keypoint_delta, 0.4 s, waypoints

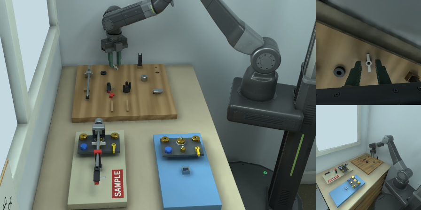R -163 838 1599, 0 100 0, 82 0 57, 29. Base. Camera 888, 2 55 83, 100 -4 0

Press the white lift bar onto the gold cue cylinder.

R500501499 B500500500
